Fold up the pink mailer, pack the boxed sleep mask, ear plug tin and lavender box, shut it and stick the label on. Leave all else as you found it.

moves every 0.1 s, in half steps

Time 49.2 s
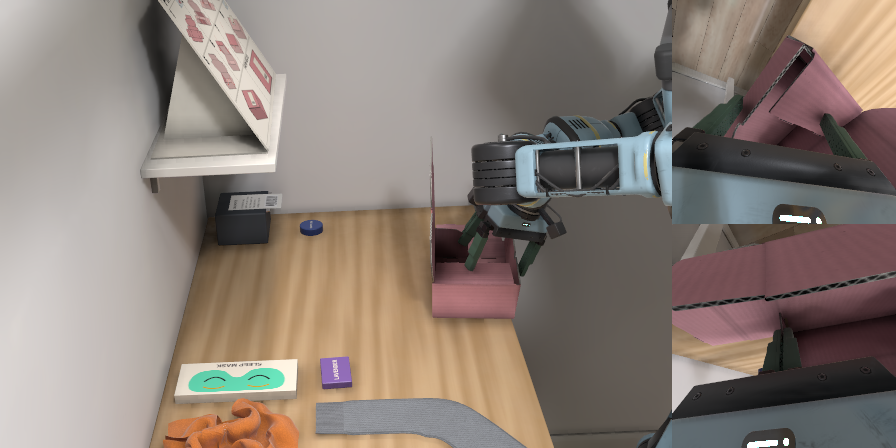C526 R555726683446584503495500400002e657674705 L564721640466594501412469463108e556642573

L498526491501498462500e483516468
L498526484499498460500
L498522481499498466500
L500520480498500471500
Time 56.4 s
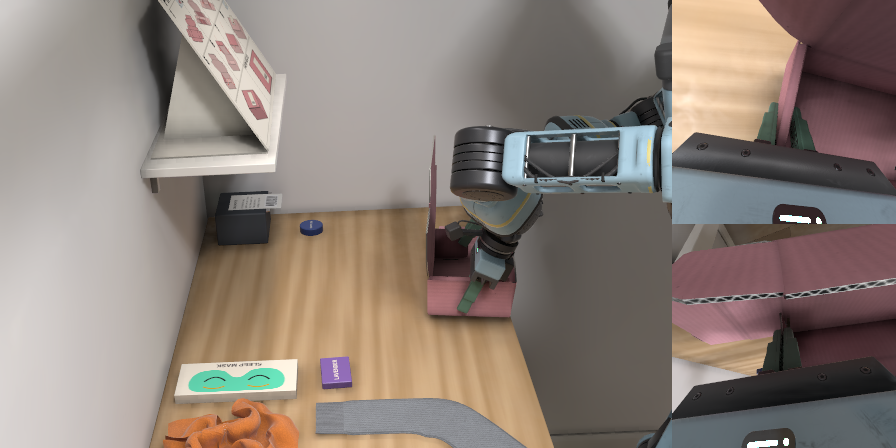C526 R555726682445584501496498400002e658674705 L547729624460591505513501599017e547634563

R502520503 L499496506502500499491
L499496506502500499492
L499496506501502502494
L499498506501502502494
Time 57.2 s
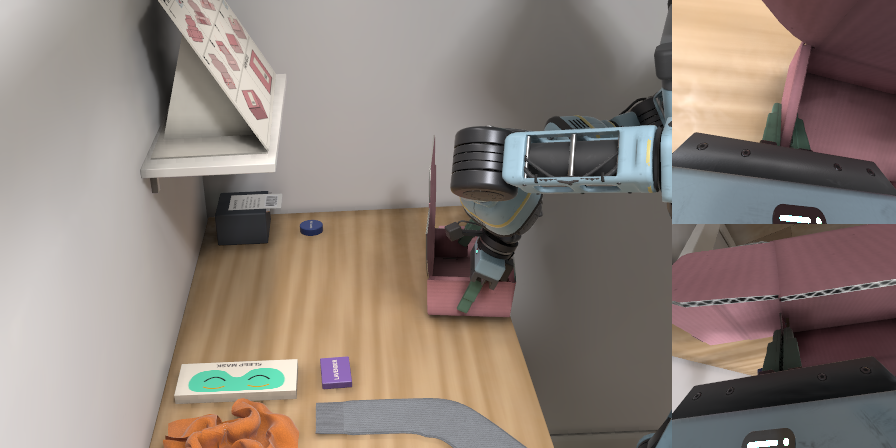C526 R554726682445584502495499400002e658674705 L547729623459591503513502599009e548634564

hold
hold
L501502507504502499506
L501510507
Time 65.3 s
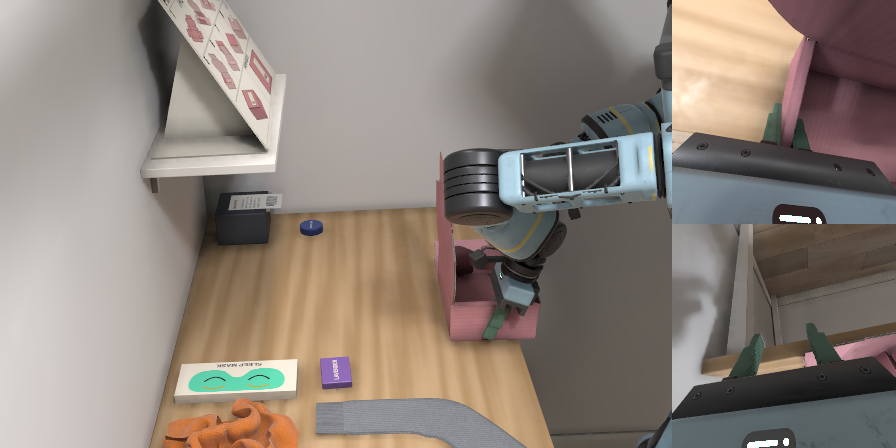C526 R579742707443582499501500400060e679662713 L556733605462593500500500600008e543638552

hold
hold
hold
hold
R486500498
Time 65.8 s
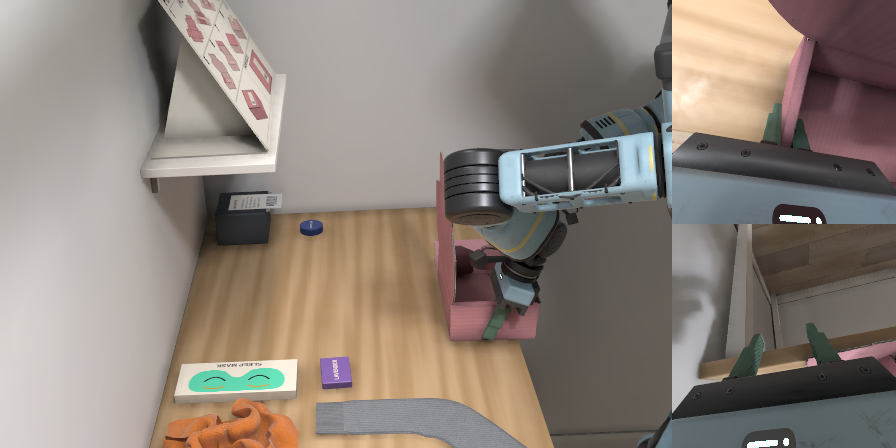C526 R579743707443582499501500400060e679663712 L556733605462592500500500600008e543638552

R475496497
R479476496500502500500
R492454493497502500500
R499438483490500500500
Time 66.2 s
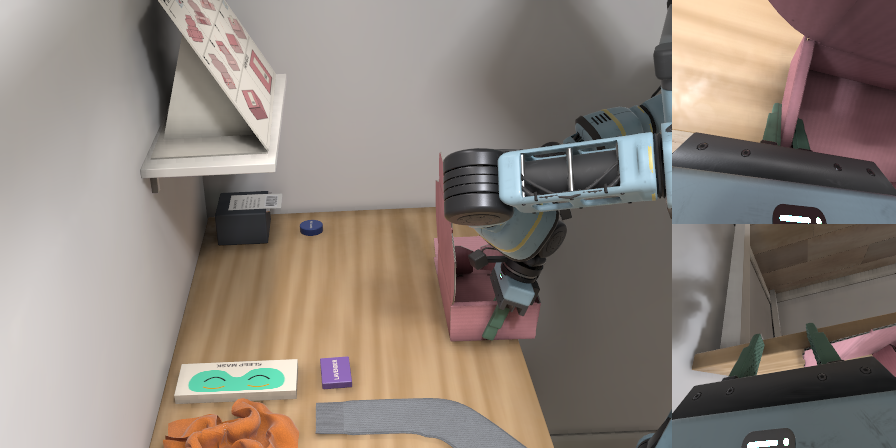C526 R575738706443582499500499400060e677663713 L556733605462593500500500600008e543638552

R498430471481500502500
R497430454473500501500
R498436438467500500500
R497446427464500500500
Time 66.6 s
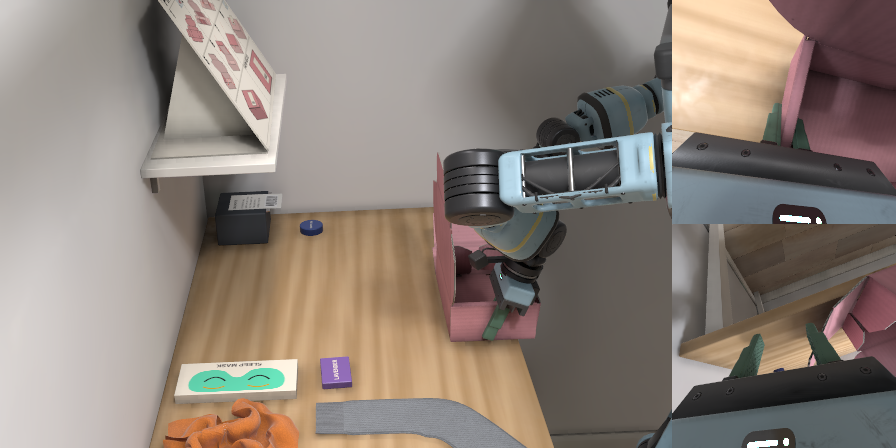C526 R575723697443580484500481402060e679655717 L556733605462593499498500600008e543638552

R497456421466500501500
R497466421471500502500
R495474428479498499500
R485482441488498497500e479518496
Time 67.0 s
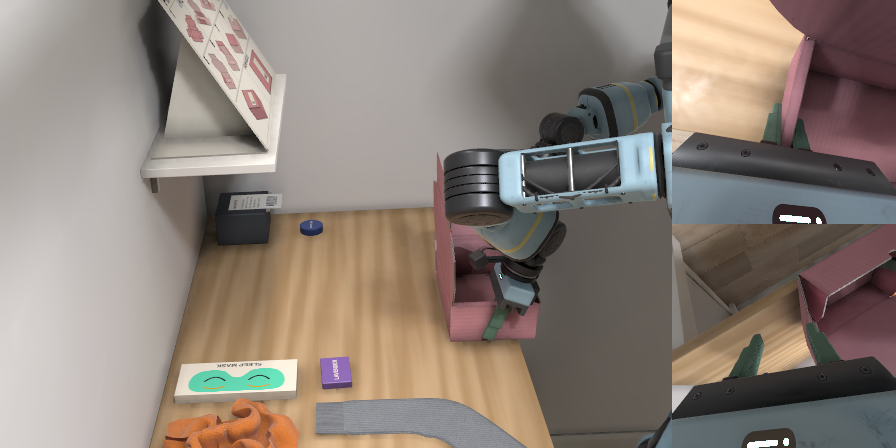C526 R575715680443576468500461408060e679655717 L556733605462593499499500600008e543638552

R471486456493498498500
R457490477496498495500
R450494491498496491500
R444496496501494489500
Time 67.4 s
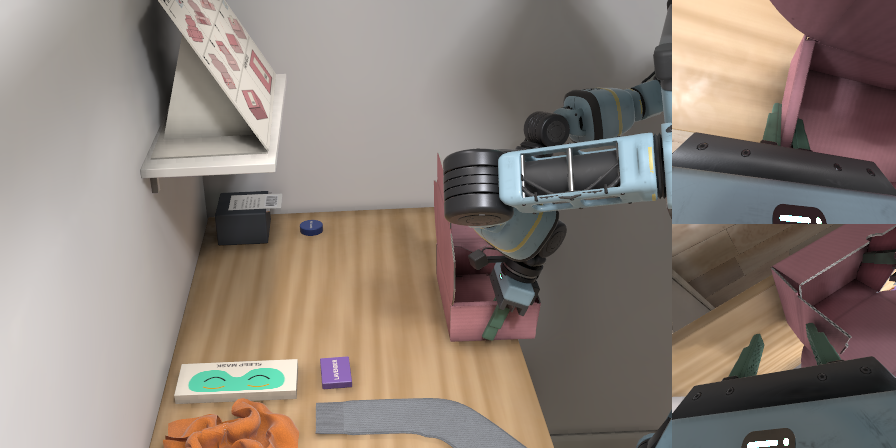C526 R568713674446576464500458409060e670661715 L556733605462593499499500600008e543638552

R442496497504496489500
R447496493509496488500
R455496487513496487500
R467494477523496490500
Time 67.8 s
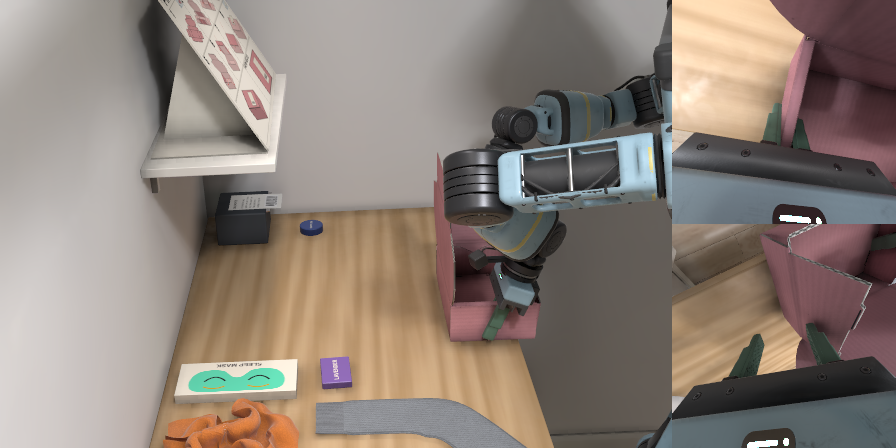C526 R555712672456583467500463407060e654666711 L556733605462593499499500600008e543638552

R481494469531496491500
R489500463536498495500
R492510463536500500500
R493520468531502504500
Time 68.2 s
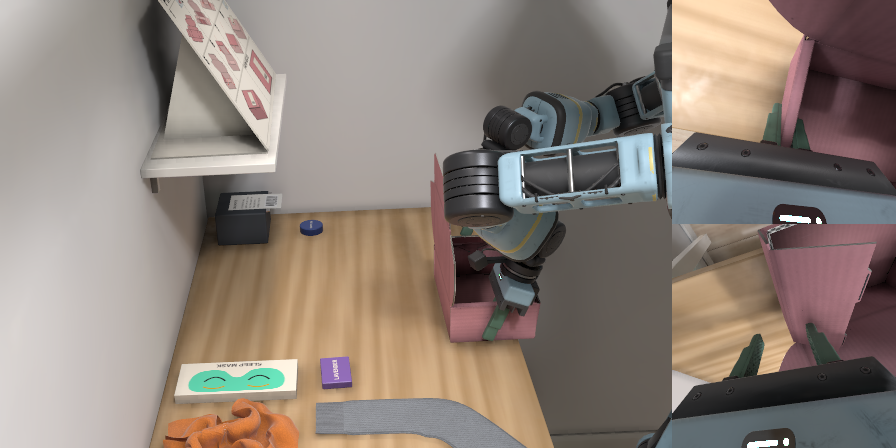C526 R552712666459591489501488401060e643668707 L556733605463593499497500600008e543638552

R492530473525502506500
R495538484515500509500
R499546493506500511500
R502550499500500510500
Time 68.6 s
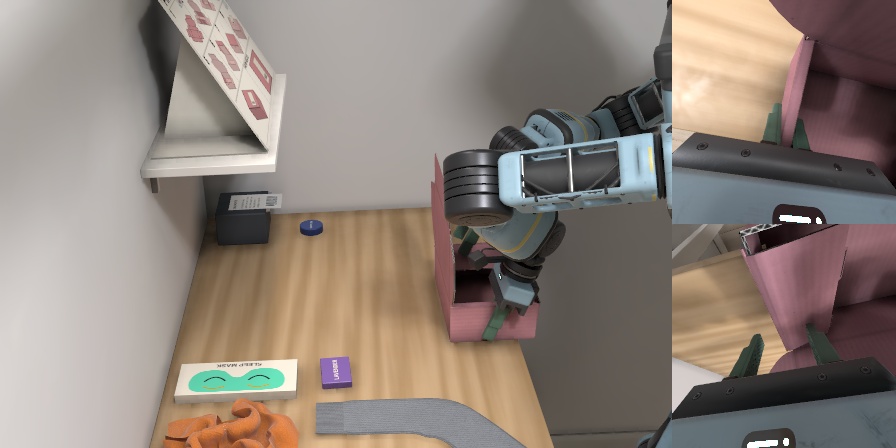C526 R551718662454589500500500400060e642672703 L555733605463593499498500600008e543638552

R502552503
R502548506
R504544505
R502528503
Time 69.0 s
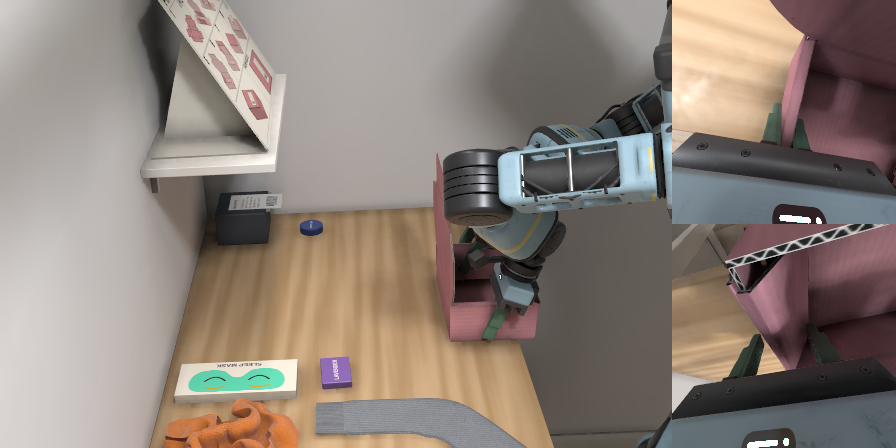C526 R551727662452588499501499400060e645676701 L556733605462593499499500600008e543638552

hold
hold
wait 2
R501502502500500500460
R500504503500500500460
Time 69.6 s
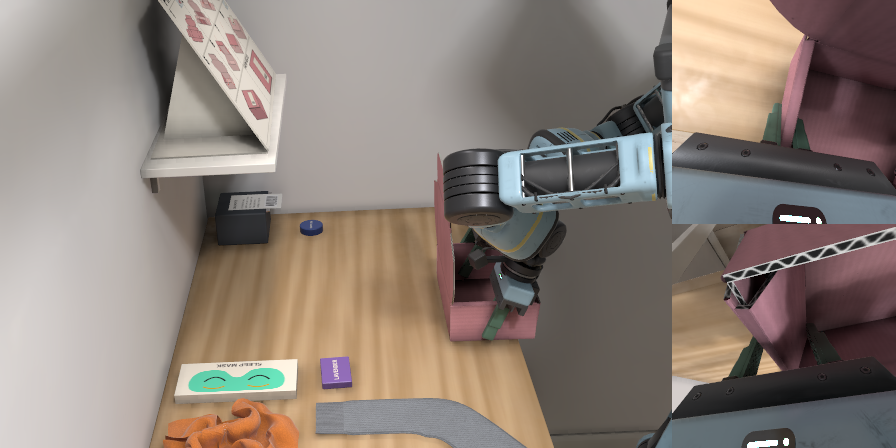C526 R551729663452588499501499400060e645676701 L556733605462593500500500600008e543638552

R498504501500500500460
R498500501501500502460
R498496501501500502469
hold
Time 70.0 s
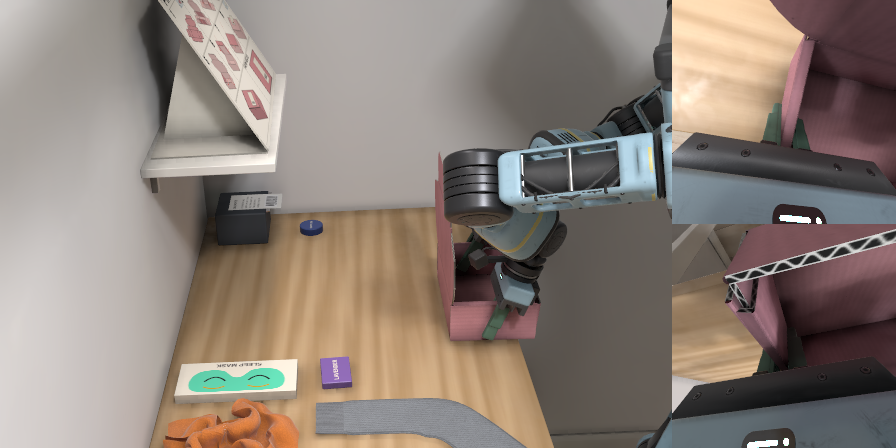C526 R551730663451587500500500400009e645676701 L556733605462592500500500600008e543638552

R499496496
hold
hold
hold
R500506497497498500506
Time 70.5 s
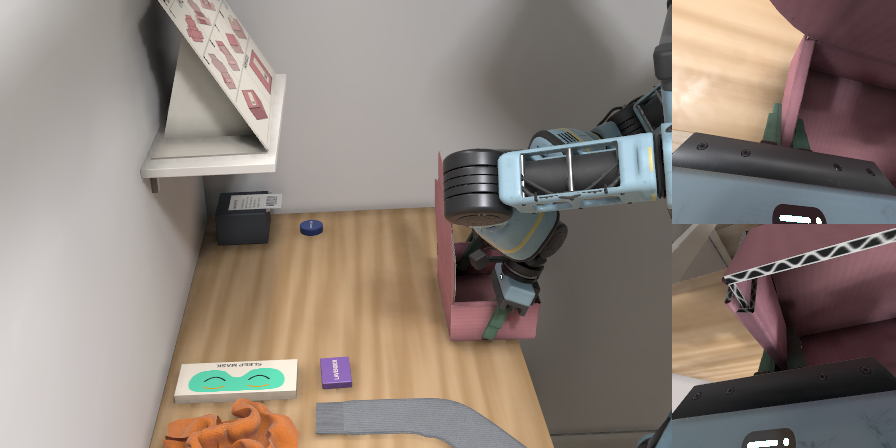C526 R551729663451587501500501400009e645676700 L556733605462592500500499600008e543638552

R502512496e498496501
R502516496
R503520498
R503528498
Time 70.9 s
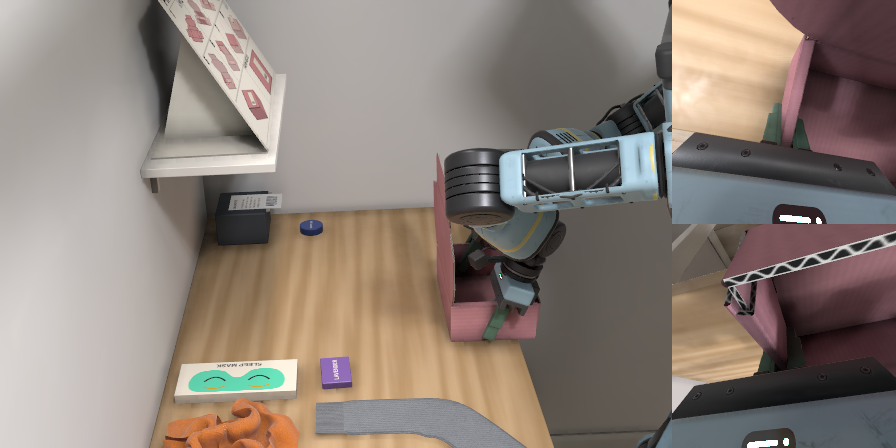C526 R551730663451587500500500400010e645675701 L556733605463593499499500600008e543638552

R503532498
hold
hold
hold
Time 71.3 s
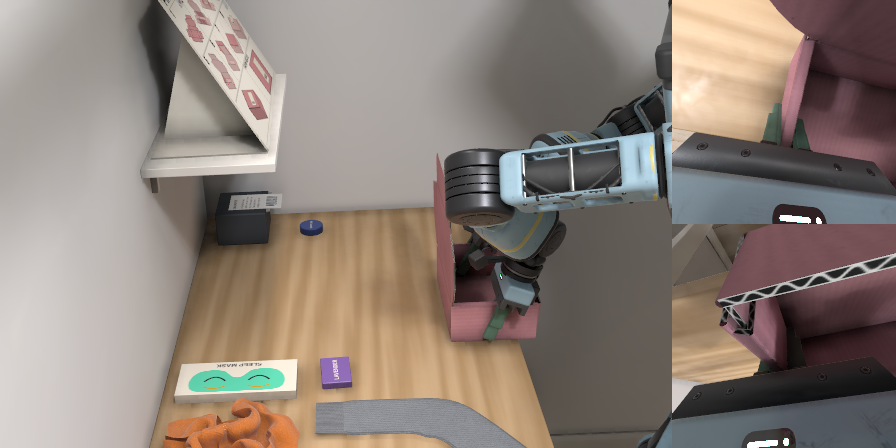C526 R551732663451587500500500400009e645676700 L556733605463593499499500600008e543638552

R503520498
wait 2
R503524498500500497507
R503530498
R503534498
R503534498499498498507
